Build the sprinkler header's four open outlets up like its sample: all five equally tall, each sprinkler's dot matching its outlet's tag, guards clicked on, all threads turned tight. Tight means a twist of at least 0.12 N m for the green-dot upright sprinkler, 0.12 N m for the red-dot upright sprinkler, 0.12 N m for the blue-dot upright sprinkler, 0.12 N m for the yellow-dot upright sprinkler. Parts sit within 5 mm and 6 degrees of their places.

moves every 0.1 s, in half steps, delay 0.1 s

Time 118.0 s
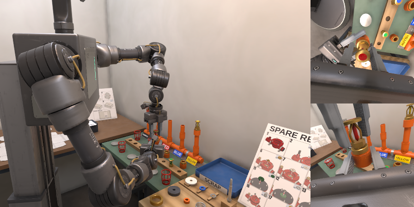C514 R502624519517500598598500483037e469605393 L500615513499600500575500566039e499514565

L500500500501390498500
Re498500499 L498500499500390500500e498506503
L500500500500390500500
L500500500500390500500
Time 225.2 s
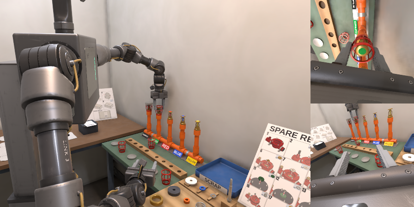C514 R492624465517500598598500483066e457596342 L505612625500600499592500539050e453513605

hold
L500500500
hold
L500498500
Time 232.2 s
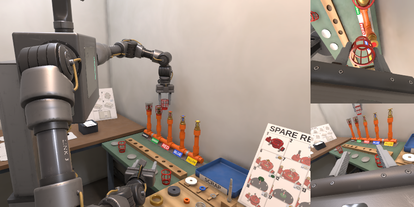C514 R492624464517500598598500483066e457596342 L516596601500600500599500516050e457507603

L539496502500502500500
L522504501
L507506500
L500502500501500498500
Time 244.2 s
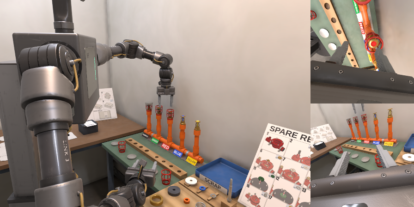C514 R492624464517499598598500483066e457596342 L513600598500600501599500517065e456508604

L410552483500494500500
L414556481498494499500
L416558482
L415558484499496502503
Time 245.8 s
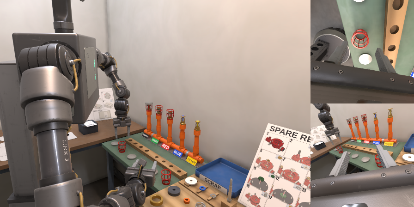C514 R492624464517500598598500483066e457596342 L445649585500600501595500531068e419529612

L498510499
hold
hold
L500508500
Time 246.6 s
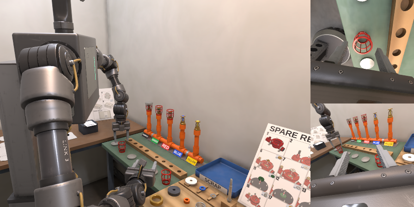C514 R492624464517500598598500483066e457596342 L444656585500600500595500532068e422533611

L500542500
L500530500502500501500
L498516499
L498506499
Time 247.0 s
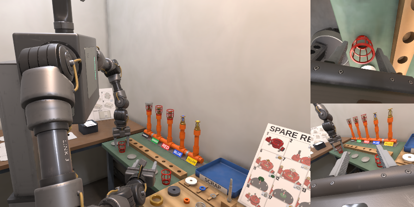C514 R492624465517500598598500483066e457596342 L444665585500600500595500532068e428539609

L500502500
hold
hold
L500500500500500500460
L500500500500500500460
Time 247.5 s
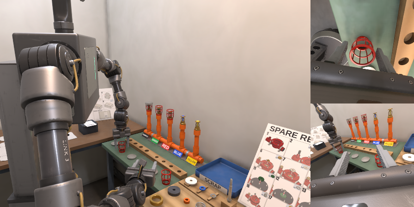C514 R492624464517500598598500483066e457596342 L444666585500600500595500532068e428540609

L498500499500500500460
L498500499500500500460
L500500500500500500490
L500500500500500500490
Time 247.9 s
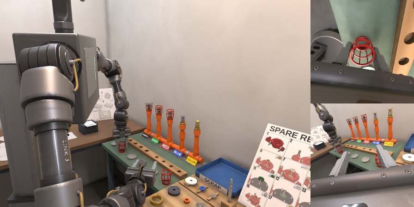C514 R492624464517500598598500483066e457596342 L444666585500600500595500532050e428540609

L500500500500500500490
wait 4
L500490500
L506480499
L521470498500502500500
L542460497500504500500
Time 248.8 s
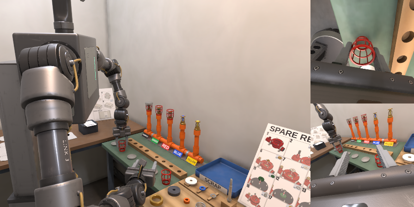C514 R492624465517500598598500483066e457596342 L445663585500600500595500532050e427538609

L564448495500506500500
L578438493499508502500
L585434494499508502500
L588434493500510500500
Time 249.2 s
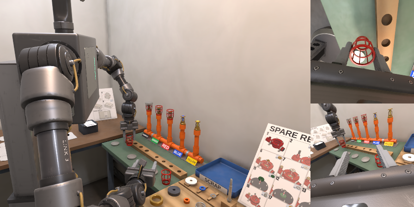C514 R492624464517500598598500483066e457596342 L459651584500600500596500527050e429533610

L588434493500510500500
L588434493500508500500
L588434493502508501500
L589434494502510501500
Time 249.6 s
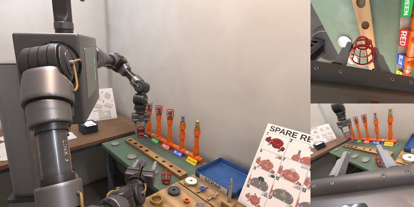C514 R492624465517500598598500483066e457596342 L478637582500600500598500520050e437529610

L590434493500510500500
L589434492500508500500
L588434493500508500500
L585434494500508500500
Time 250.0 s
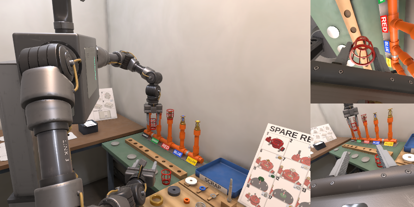C514 R492624464517500598598500483066e457596342 L498622581499600500599501513050e449525607

L589432492500510500500e568464473
L589434492500510500500e571446468
L589434492501508498500e570436460
L588436493501508498500e570436453
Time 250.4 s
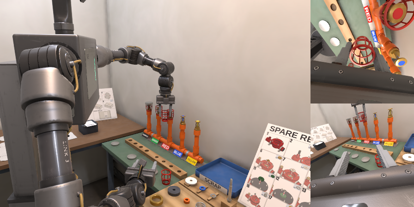C514 R492624464517500598598500483066e457596342 L517608579499600499600501506050e463517601

L586440495500510500500e570448447
L584446495500508500500e566462445
L574464495501506498500
L561480496501506498500
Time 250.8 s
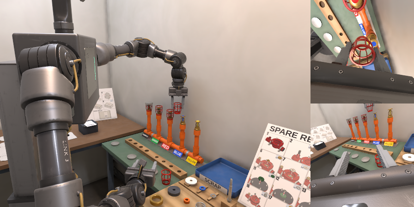C514 R492624464517500598598500483066e457596342 L535595578499600500600501500050e478505590

L537498498
L516510499500502500500
L504510501
hold
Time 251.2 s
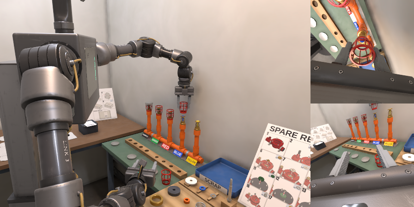C514 R492624464517500598598500483066e457596342 L542595577500600500600500498050e485505583

hold
L498500499
hold
hold
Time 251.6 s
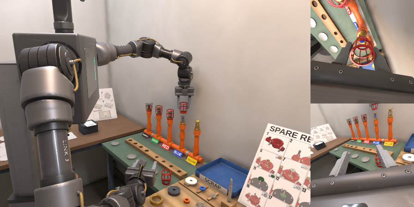C514 R492624464517500598598500483066e457596342 L542596577500600500600500498050e485505583

L498510499
L498522499
L498530499
L500536500
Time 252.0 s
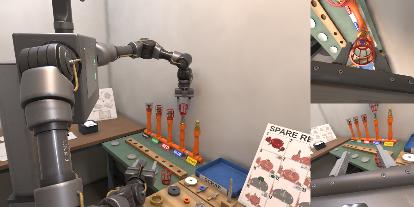C514 R492624464517500598598500483066e457596342 L542599577500600500600500498050e485507583

L500542500
L500544500
L500544500
L500540500
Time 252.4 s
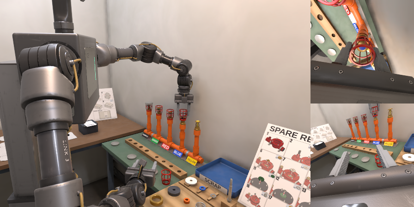C514 R492624464517500598598500483066e457596342 L542608577499600500600501498050e487512582

L500530500
L499518502500500500516
L500508500
hold
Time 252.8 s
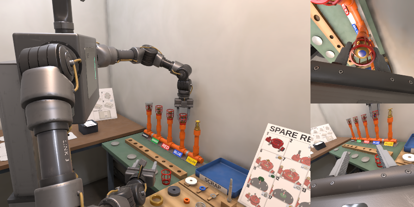C514 R492624464517500598598500483066e457596342 L542614577499600500600501498050e487516581

hold
hold
hold
L498498499
L498488499
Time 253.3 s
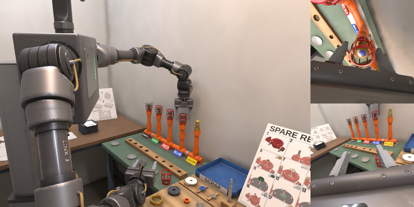C514 R492624464517500598598500483066e457596342 L542614577499600500600501498066e488517581

L500476500
L500464500
L500456500
L499462502
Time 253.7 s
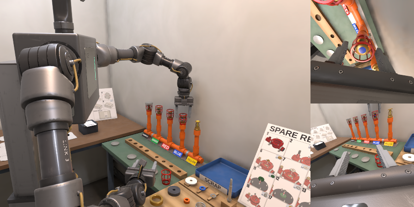C514 R492624464517500598598500483066e457596342 L542609577500600500600500498066e487514582

L500476500
hold
hold
L500500500
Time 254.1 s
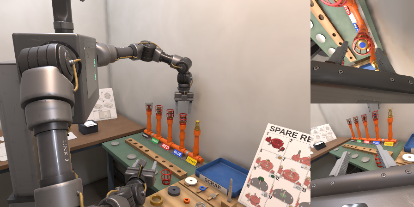C514 R492624464517500598598500483066e457596342 L542604577500600500600500498066e486510583

L498500499500500500472
hold
hold
hold
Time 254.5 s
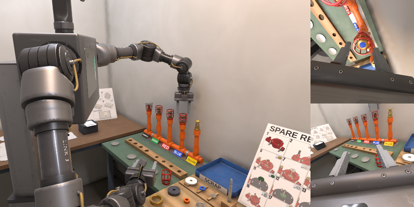C514 R492624464517500598598500483066e457596342 L542604577499600500600501498046e486510583

hold
hold
L500502500
L500508500
L500512500
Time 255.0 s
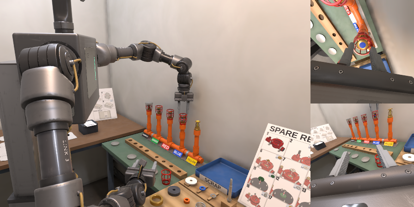C514 R492624464517500598598500483066e457596342 L542604577500600500600500498038e486510583

L500516500
L500520500
L500528500
L500534503
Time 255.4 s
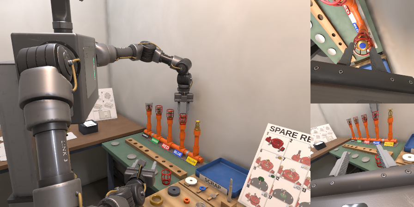C514 R491624464517499598598500483066e457596342 L542605577500600500600500498038e486511582

L500540503
L500540503
hold
L500538503
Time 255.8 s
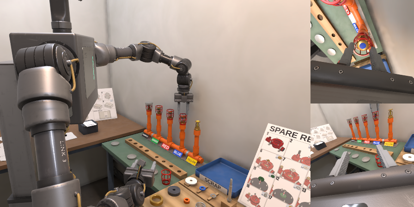C514 R491624464517499598598500483066e457596342 L542605577500600501600500498038e487512582

L500530503
L500520503
L500506503
L500496503
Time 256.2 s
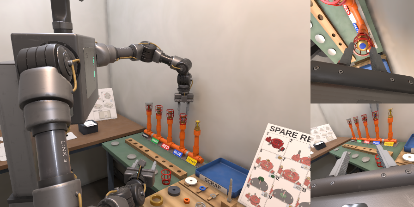C514 R491624464517499598598500483066e457596342 L542605577500600500600500498038e487512582

L500490500
L498488499500500500530
hold
hold
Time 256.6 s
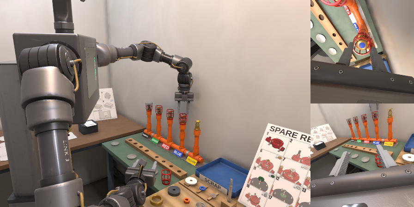C514 R492624464517500598598500483066e457596342 L542604577499600500600501498048e486510583

hold
hold
hold
L500504500
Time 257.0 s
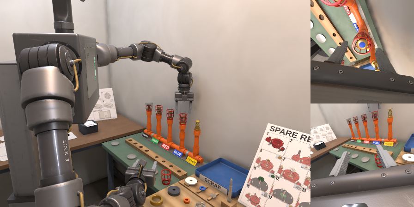C514 R492624465517500598598500483066e457596342 L542604577499600500600501498068e486510583

L498514499
L498528499
L500542500
L502544501
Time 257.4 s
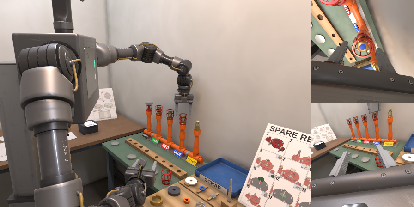C514 R492624464517500598598500483066e457596342 L542608577499600500600501498068e487512582

L502532501
L500516500
L498504499
L498500499
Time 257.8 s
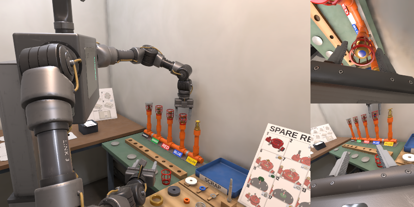C514 R492624465517500598598500483066e457596342 L542614577499600500600501498068e488517581

hold
L500500500500500500460
L500500500500500500460
L500500500500500500460
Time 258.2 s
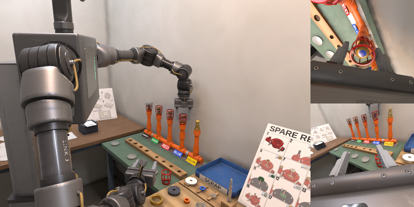C514 R492624464517500598598500483066e457596342 L542614577499600500600501498056e488517581

L500500500500500500460
L500500500501500498490
L500496500501500498490
L500492500500500500490
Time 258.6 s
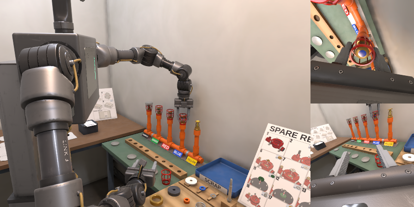C514 R492624464517500598598500483066e457596342 L542614577500600501600500498050e488517581

L500492500
hold
hold
hold
hold
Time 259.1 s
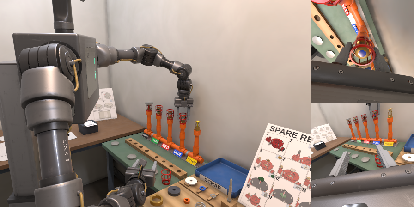C514 R492624464517500598598500483066e457596342 L542613577499600500600501498050e487516582

hold
L500502500
L500506500
hold
L498500499500500500515
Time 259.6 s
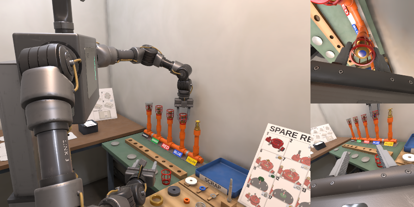C514 R492624464517500598598500483066e457596342 L542614577499600500600501498050e488516581

hold
hold
L500500500
L500500500
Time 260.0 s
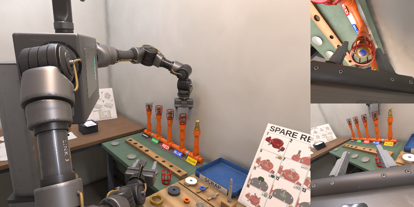C514 R492624464517500598598500483066e457596342 L542614577499600500600501498065e488516581

L500490500
L500476500
L500454500
L498440499
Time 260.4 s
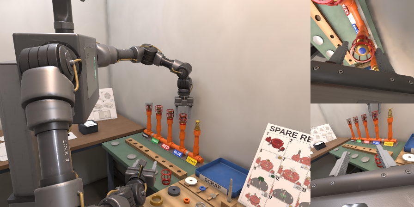C514 R492624465517500598598500483066e457596342 L542610577499600500600501498065e487515582

L498446489
L499464474
L502496454
L504526435
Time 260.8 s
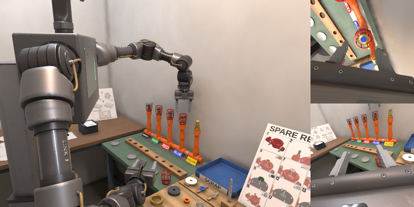C514 R492624464517500598598500483066e457596342 L542600574500600500600500498065e486509583

L502548421
L498558416
L492562414
L486560415
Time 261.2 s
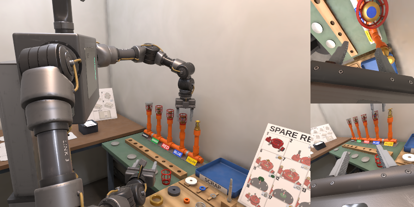C514 R492624464517500598598500483066e457596342 L542611557499600501600501498065e491514578

L479560414
L474558415
L468558416
L465556416498500499503e517536468
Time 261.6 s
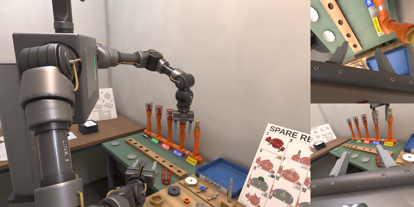C514 R492624464517500598598500483066e457596342 L537624538499600501600501498065e495523571

L460554417
L456552419
L452552421
L450550423
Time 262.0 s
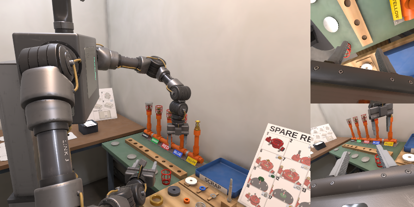C514 R492624464517500598598500483066e457596342 L528636520500600500600500498068e499532563

L451550426
L453548432
L459544444
L471538458
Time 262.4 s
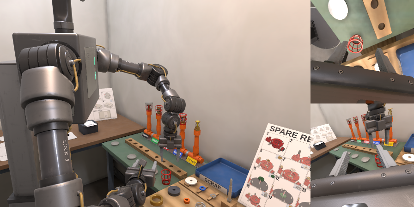C514 R492624464517500598598500483066e457596342 L517647505500600500600500498068e501542554

L484530475
L491520488
L495510496
hold
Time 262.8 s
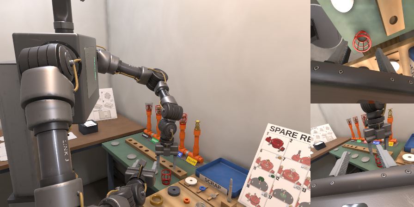C514 R492624464517500598598500483066e457596342 L514652500500600500600500498068e501548549

hold
hold
L503508500
L502518501
L500532500
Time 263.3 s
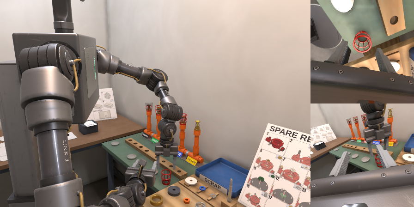C514 R492624464517500598598500483066e457596342 L514653500500600500600500498068e501549549

L500542500501502498500
L500546500
L500540500
L500530500
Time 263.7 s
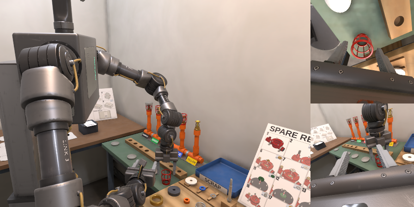C514 R492624464517500598598500483066e457596342 L514661500500600500600500497068e500554546

L499518502
hold
hold
L500500500500498500460
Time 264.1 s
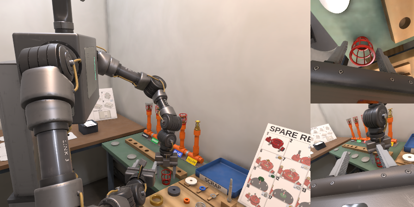C514 R492624464517500598598500483066e457596342 L514666500500600500600500497068e499557545

L501500498500498500460
L501500498500500500460
L500500500500500500460
L500500500500500500490
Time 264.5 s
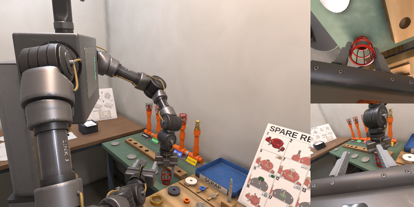C514 R492624464517500598598500483066e457596342 L514666500500600500600500498050e499557545

L499500502500500500490
L500500500500500500490
hold
L500500500
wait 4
L500488500
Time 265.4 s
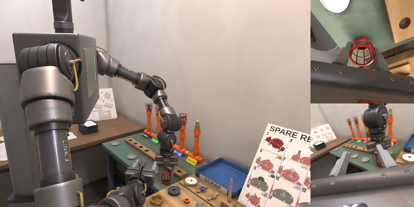C514 R492624464517500598598500483066e457596342 L514666500500600500600500498050e499557545

L502474501
L504452505
L506434509
L517418518
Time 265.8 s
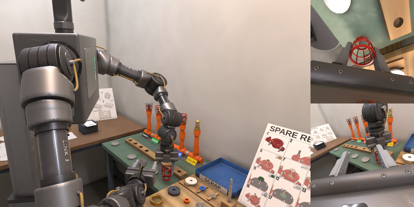C514 R492624464517499598598500483066e457596342 L515658501501600500600499498050e500553547

L526410529
L534410541
L538418546
L544424551500500500490
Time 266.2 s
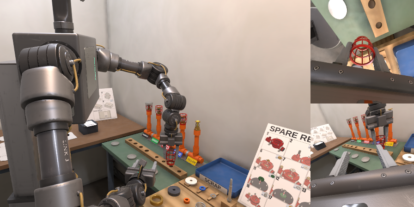C514 R492624464517499598598500483066e457596342 L521639508500600500600500498049e501540555

L546428555500502500490
L551430558500500500490
L553432560
L552434561
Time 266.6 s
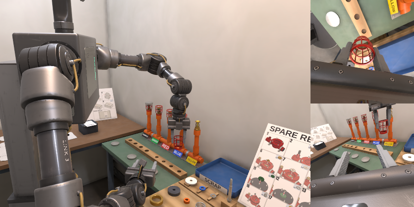C514 R492624464517499598598500483066e457596342 L532624520501600500600499498049e500527563

L553436560
L552436561
L553434560
L552436561
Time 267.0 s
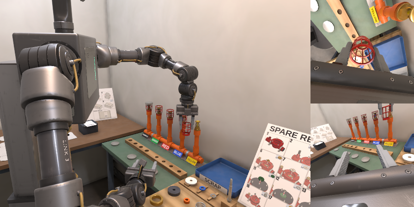C514 R492624464517500598598500483066e457596342 L543610533500600500600500498049e499517567

L553438562
L552444561e510456477
L551452556e513456470
L542466547e514472468
